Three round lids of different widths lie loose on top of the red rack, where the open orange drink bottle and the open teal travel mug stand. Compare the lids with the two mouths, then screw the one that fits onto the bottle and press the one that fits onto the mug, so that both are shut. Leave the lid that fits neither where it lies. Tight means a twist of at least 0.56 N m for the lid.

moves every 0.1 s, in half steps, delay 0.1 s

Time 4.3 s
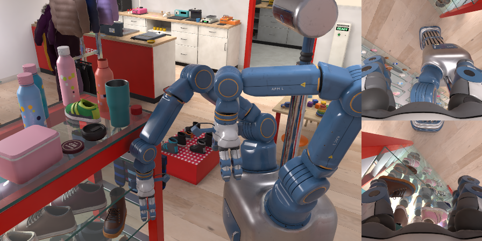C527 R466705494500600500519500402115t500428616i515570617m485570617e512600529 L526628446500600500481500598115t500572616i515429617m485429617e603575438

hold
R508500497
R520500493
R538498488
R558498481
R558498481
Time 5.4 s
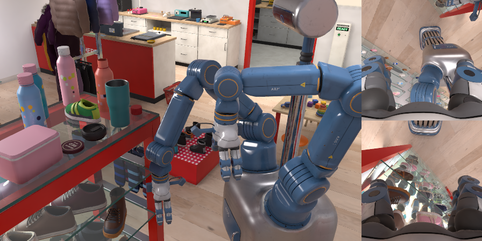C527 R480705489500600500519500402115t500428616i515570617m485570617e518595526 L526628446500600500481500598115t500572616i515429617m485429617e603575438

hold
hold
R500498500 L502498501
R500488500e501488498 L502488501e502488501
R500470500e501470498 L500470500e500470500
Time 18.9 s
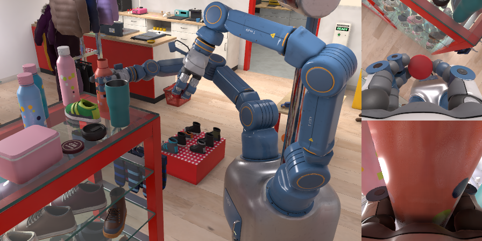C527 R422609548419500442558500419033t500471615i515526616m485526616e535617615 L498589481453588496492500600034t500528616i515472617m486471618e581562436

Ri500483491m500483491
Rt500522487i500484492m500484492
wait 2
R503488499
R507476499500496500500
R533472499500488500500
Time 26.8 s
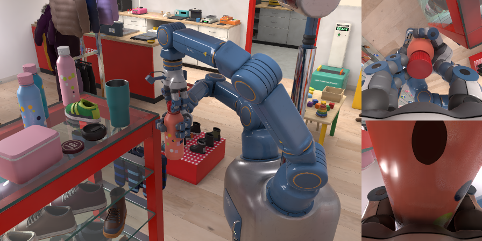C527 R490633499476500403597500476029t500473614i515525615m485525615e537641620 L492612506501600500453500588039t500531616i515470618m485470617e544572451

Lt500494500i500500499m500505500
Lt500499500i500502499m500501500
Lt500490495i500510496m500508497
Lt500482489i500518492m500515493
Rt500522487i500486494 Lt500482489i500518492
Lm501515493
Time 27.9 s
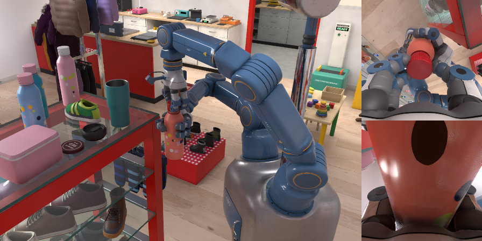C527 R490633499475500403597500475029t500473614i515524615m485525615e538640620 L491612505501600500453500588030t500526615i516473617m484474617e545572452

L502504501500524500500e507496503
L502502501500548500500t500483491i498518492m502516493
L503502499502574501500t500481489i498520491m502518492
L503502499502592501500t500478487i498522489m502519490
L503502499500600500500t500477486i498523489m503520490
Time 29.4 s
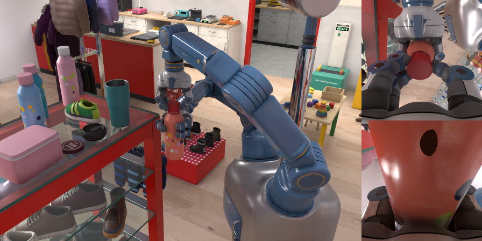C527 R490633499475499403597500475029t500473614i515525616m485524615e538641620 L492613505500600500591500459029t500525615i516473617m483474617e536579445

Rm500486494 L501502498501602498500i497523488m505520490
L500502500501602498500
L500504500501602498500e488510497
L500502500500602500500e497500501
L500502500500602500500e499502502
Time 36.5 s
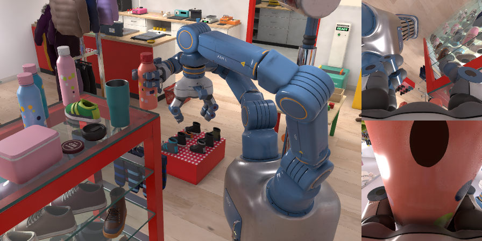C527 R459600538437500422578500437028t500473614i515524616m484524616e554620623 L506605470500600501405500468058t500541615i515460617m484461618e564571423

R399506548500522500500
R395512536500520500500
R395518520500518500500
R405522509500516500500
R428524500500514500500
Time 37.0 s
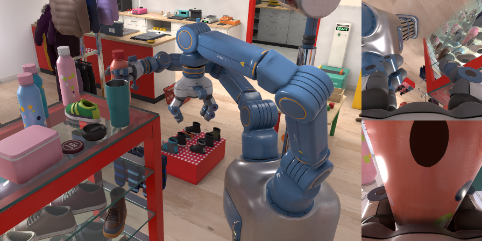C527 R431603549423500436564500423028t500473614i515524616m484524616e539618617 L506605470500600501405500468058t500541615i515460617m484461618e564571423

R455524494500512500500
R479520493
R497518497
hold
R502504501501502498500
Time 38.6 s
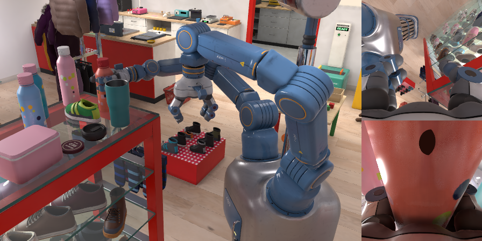C527 R422609548419500442558500419036t500469615i515527616m484527616e535617615 L506605470500600501405500468058t500541615i515460617m484461618e564571423

Rt500483501i500519501m500519501
Rt500477500i500524500m500525500
Rt500479501i500522501m500522501
Rt500486500i500516500m500516500
hold
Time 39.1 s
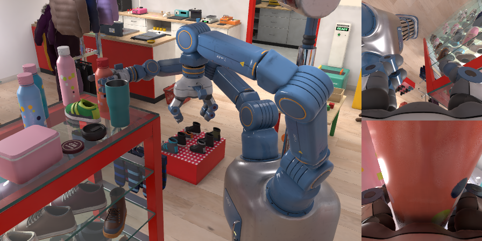C527 R422609548419500442558500419082t500446616i515551617m484551617e535617615 L506605470500600501405500468058t500541615i515460617m484461618e564571423

hold
hold
R506500502
R515500511
R533498525
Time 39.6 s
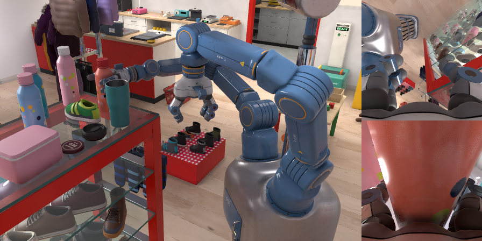C527 R423609549419500442558500419093t500442616i515557617m484557617e537617615 L506605470500600501405500468058t500541615i515460617m484461618e564571423

R553498538
R570494541491502490500
R579486530478508471500
R581476504467512460500
R577470479464518456500
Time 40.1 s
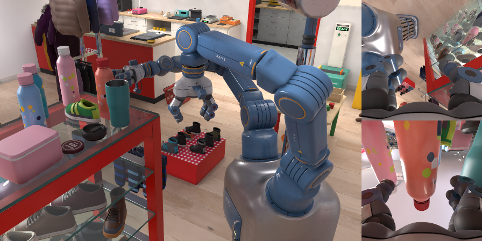C527 R440607558417505445553482417093t500442616i515557617m484557617e558606618 L506605471500600501405500468058t500541615i515460617m484461618e564571423

R569466462463520456500
R558466451461522455500
R544470449463522460500
R529476452467518466500
R522478455470516469500
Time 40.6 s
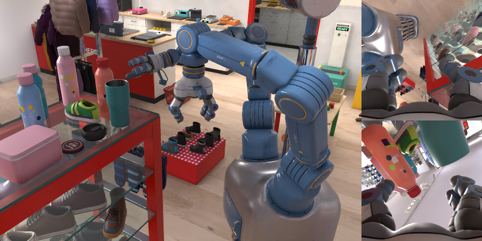C527 R456598546412522457521438425093t500442616i515557617m484557617e576576595 L506605470500600501405500468058t500541615i515460617m484461618e564571423

R515482456473516471500
R510486456475516472500
R508486456474516474500
R505486452472518473500e501474442
R502488451470518469500
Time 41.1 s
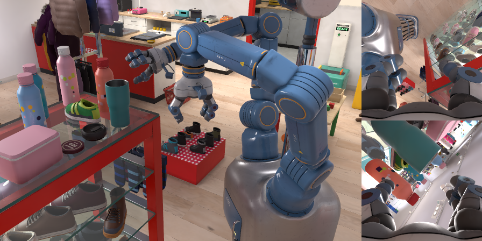C527 R459594534414535464490418443093t500442616i515557617m484557617e579565575 L506605470500600501405500468058t500541615i515460617m484461618e564571423

R498488449466522468500
R494492443465526465500e474486460
R489494439464528463500
R484498436462530462500
R479504439462534462500
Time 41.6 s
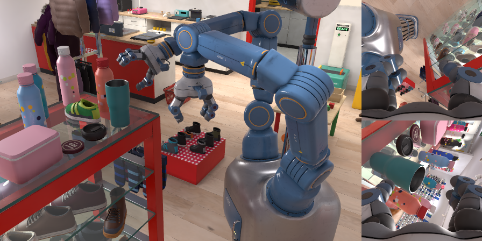C527 R457592518420552470453415478093t500442616i515557617m484557617e569561566 L506605470500600501405500468058t500541615i515460617m484461618e564571423

R477504442463536464500
R473506447465536465500
R468512447467538466500
R466518448467540464500
R467522451469542465500
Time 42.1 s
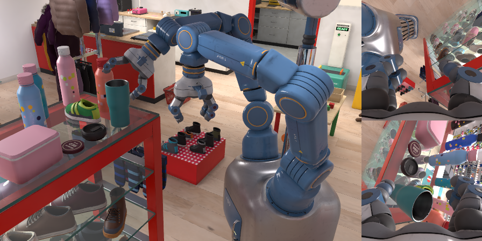C527 R449594503432569475427437527093t500442616i515557617m484557617e539570568 L506605470500600501405500468058t500541615i515460617m484461618e564571423

R464526456473542467500
R462530462475544467500
R461534468477546468500
R458536476478548471500
R458540482480550472500
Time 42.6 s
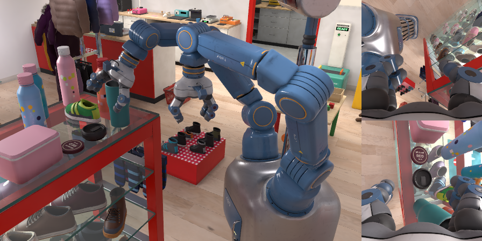C527 R438603493447583482434473570093t500442616i515557617m484557617e518580553 L506605470500600501405500468058t500541615i515460617m484461618e564571423

R459546493482550471500
R464548508485548474500
R472544525490544478500
R481536535494536484500
R489524530495524491500
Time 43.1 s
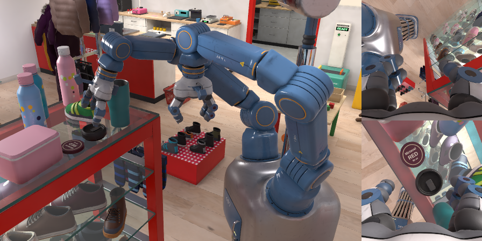C527 R428615494463592490468497595093t500442616i515557617m484557617e508589542 L506605470500600501405500468058t500541615i515460617m484461618e564571423

R497512523498514495500
R502504512
R501500503
hold
hold
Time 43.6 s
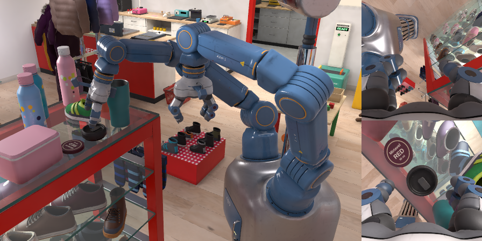C527 R427618499465593492477500597093t500442616i515557617m484557617e508590543 L506605470500600501405500468058t500541615i515460617m484461618e564571423

R500508500
R500516500501500498500
R501532503503500493500
R499546502504500486500
R500548500503500484500
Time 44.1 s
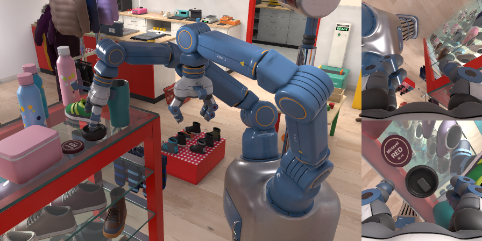C527 R427624499469595493477499597093t500442616i515557617m484557617e506592542 L506605470500600501405500468058t500541615i515460617m484461618e564571423

R501542498501500487500
R501532498501500494500
R503520499501500498500e493510506
hold
hold
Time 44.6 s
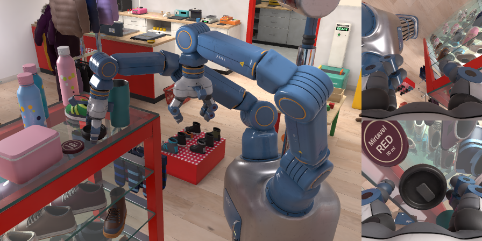C527 R426633498477597494477500597093t500442616i515557617m485557617e503596542 L506605470500600501405500468058t500541615i515460617m484461618e564571423

R500500500
hold
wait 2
Rt500505500i500494500m500494500
hold
Rt500505500i500494500m500494500
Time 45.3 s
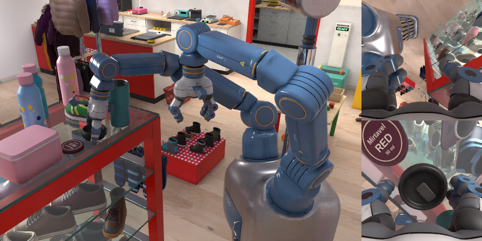C527 R426633498476597495477500597089t500444616i515555617m485556617e503596542 L506605470500600501405500468058t500541615i515460617m484461618e564571423

Rt500505500i500494500m500494500
Rt500505500i500494500m500494500
Rt500505500i500494500m500494500
Rt500502500i500498500m500494500
Rt500500501i500500501m500494500
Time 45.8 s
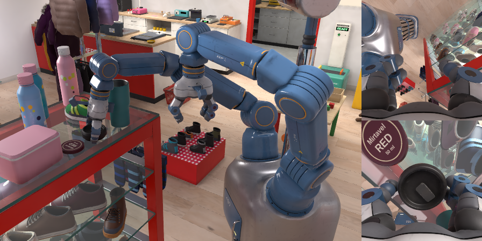C527 R426633498476597495477500597077t500449616i515548617m485549617e503596542 L506605470500600501405500468058t500541615i515460617m484461618e564571423

Rt500502500i500499500m500499500
Rt500505500i500496500m500498501
Rt500508500i500494500m500496501
Rt500508500i500494500m500495501
Ri500494500m500494500
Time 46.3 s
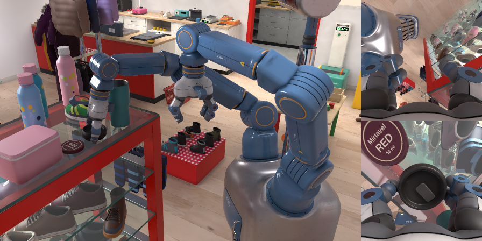C527 R427633498476597495477500597075t500451616i515548617m485548617e503596542 L506605470500600501405500468058t500541615i515460617m484461618e564571423

hold
hold
R500490500
R500476500499500502500
R496456494502498512500
R490434487505498524500
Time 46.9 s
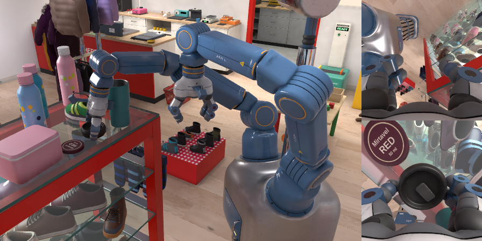C527 R426628498473596495476498597075t500451616i515548617m485547617e504595540 L506605470500600501405500468058t500541615i515460617m484461618e564571423

R492412483507498535500
R496396483509496541500
R510390498507496535500
R522390516500498524500e536460518
R535402539497500507500e530468526
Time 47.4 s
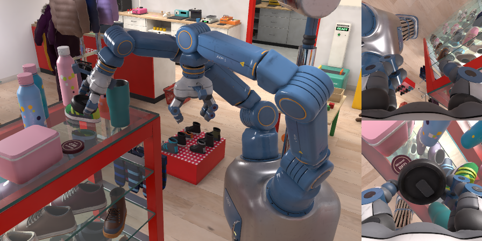C527 R427600496445584499477486596074t500451616i516548617m484546617e514583540 L506605470500600501405500468058t500541615i515460617m484461618e564571423

R549418558494502493500
R555440574490502483500
R559464580488502477500
R552492572492502479500i498493500m501497500
R540516559494500484500
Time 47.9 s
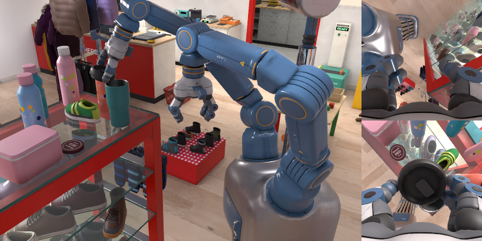C527 R441586515457590493477497597073t500451616i516548617m484546617e522576553 L506605470500600501405500468058t500541615i515460617m484461618e564571423

R525524537
R513518521
R506510507499500497500
hold
hold
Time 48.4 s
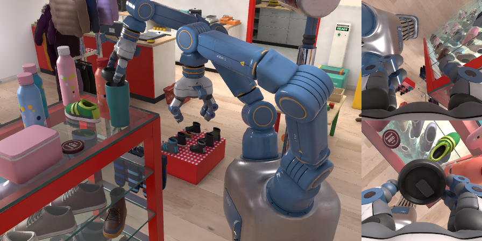C527 R445590521461591491477500597074t500451616i515548617m484546617e527574560 L506605470500600501405500468058t500541615i515460617m484461618e564571423

hold
R505500504504502495500
R507504505507502490500
R505510504505500489500
R504514502504500491500
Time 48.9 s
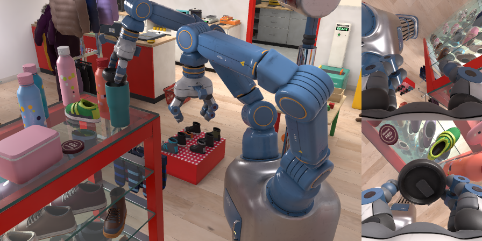C527 R446592521466594494477498597074t500451616i515548617m484546617e525575558 L506605470500600501405500468058t500541615i515460617m484461618e564571423

R507510503
R511506505501500498500
R511502505502500496500
R508500501502500494500i498493500m502497500
R501500498502500490500
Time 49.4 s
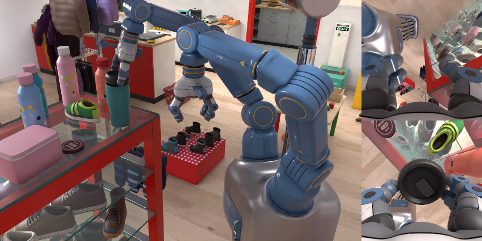C527 R448593522470595496477497597074t500451616i515548617m484546617e524575558 L506605470500600501405500468058t500541615i515460617m484461618e564571423

R494502498503500484500
R494504499505500483500
R496506500504500485500
R498506499502500490500
R500504500502500494500
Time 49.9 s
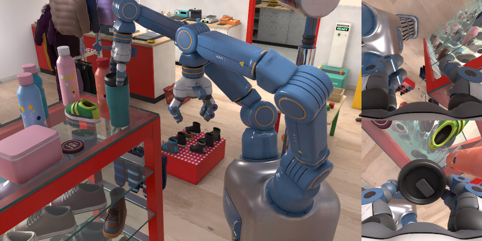C527 R446595522484599498477498597074t500451616i515548618m485546617e516581549 L506605470500600501405500468058t500541615i515460617m484461618e564571423

R500502500
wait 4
R499500502
hold
hold
hold
R500504500t500514498i497487499m502491499
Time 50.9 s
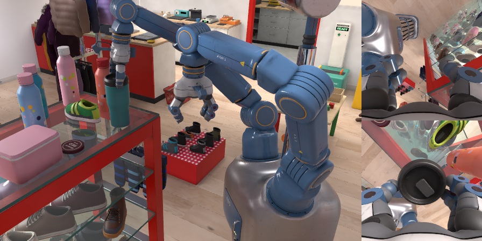C527 R446595522485599499477498597073t500451616i515548618m485546617e515582547 L506605470500600501405500468058t500541615i515460617m484461618e564571423

R500508500t500524495i497479497m502483497
R499514502t500529492i497474495m502479495
R499520502m502479495
R499526502t500529492i497472494m502477495
R497530503i499473494m500477495
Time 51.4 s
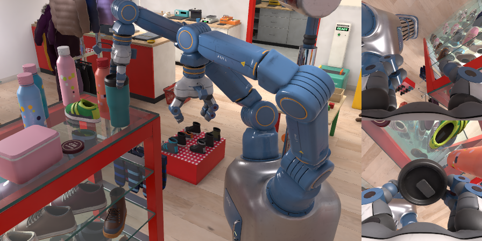C527 R446596521483599498477498597071t500453615i516548617m485545617e516581550 L506605470500600501405500468058t500541615i515460617m484461618e564571423

R497532503
R495534502
hold
hold
R491524505
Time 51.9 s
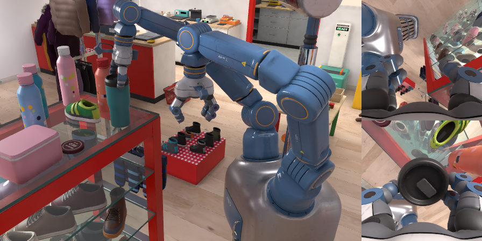C527 R447597521483598498477498597069t500454615i520548616m485544617e517580551 L507605470500600501405500468058t500541615i515460617m484461618e564571423

R491516505
R491508505
R493504506
R494504504
hold
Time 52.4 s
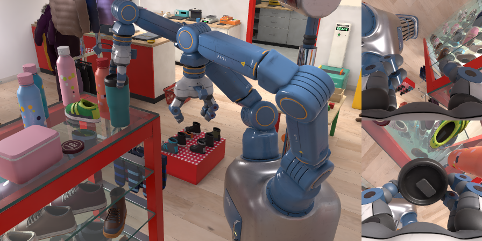C527 R446596522484599498477498597069t500454615i519548617m483543617e516581549 L506605470500600501405500468058t500541615i515460617m484461618e564571423

hold
R499502502t500526493i497475496m502480496
R497500503t500522495i497478497m502484497
R497496503t500518497i497482498m502487498
R499494502t500516498i497483499m502489499
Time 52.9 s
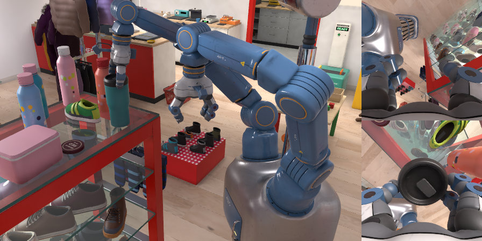C527 R445596522485599499477498597070t500454615i519548617m483543617e515582548 L506605470500600501405500468058t500541615i515460617m484461618e564571423

R503494499t500514499i497485499m502490499
R503492499t500513499i498486499m502491499
Rt500512499m502492499
Ri498487499
R503498499t500512499m502493499
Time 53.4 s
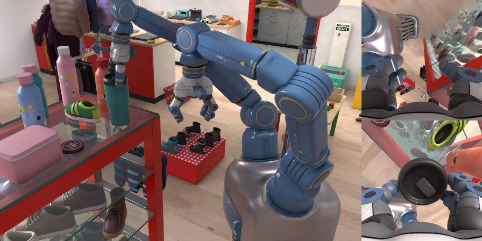C527 R445595522485599499477497597071t500453616i518549617m483544617e515582547 L506605470500600501405500468058t500541615i515460617m484461618e564571423

Rt500511499i498488499
hold
hold
R504500502
R502504501
Rm503494499
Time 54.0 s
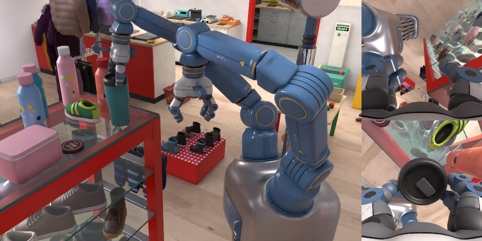C527 R446596522485599499477497597071t500453616i518549617m483544617e515582548 L506605470500600501405500468058t500541615i515460617m484461618e564571423

R502500501
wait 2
Rt500507500i499492500m502495500
Rt500502500i500498500m500499500
Rt500499500i500501500m500501500
Rt500499500i500501500m500501500
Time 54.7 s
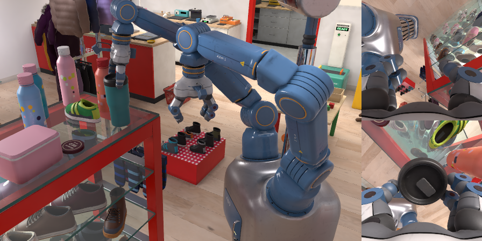C527 R446596522485599499477497597074t500451616i519550617m483545617e515582548 L506605470500600501405500468058t500541615i515460617m484461618e564571423

Rt500498500i500502500m500502500
Rt500498500i499502500m500503500
Rt500493500i499506500m501509500
Rt500490500i498509500m501514500
Rt500492500i497506500m502514499
Rm501507499
Ri498500500m501501500
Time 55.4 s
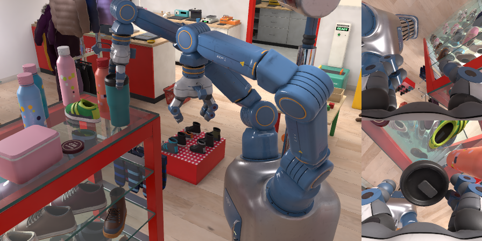C527 R446596522485599499477497597094t500442616i517558617m484559617e515582548 L506605470500600501405500468058t500541615i515460617m484461618e564571423

hold
R500498500
R500490500m500499500
R504480500
R516470503
R534466508
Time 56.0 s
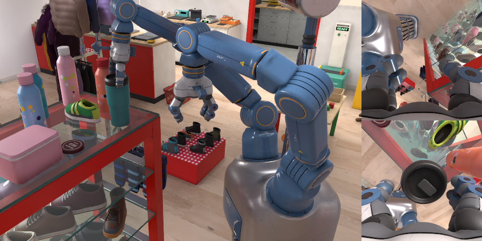C527 R446593522485599499477498597094t500441616i515558617m485558617e515582545 L506605470500600501405500468058t500541615i515460617m484461618e564571423

R560468513e544466554
R580474517e562456574
R580478517
R562484512
R540490504
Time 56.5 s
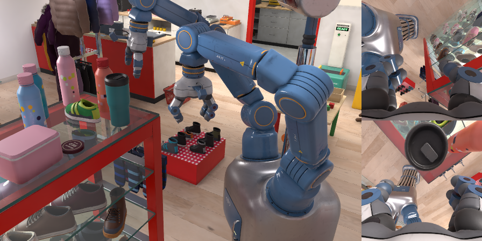C527 R464585525484599499477497597094t500441616i515558617m485558617e530572559 L506605470500600501405500468058t500541615i515460617m484461618e564571423

R522494501
R508498501
hold
hold
hold
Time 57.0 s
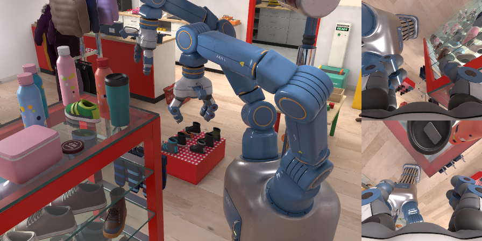C527 R468585526484599499477497597094t500441616i515558617m485558617e533571561 L506605470500600501405500468058t500541615i515460617m484461618e564571423

hold
hold
hold
R500498500
hold
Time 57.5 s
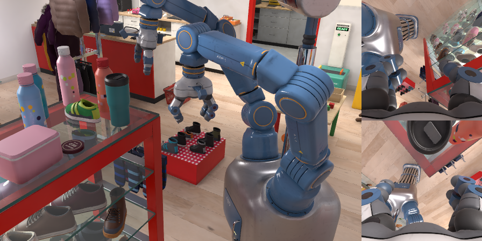C527 R468584526485599499477497597094t500441616i515558617m485558617e533571560 L506605470500600501405500468058t500541615i515460617m484461618e564571423

hold
hold
hold
hold
hold
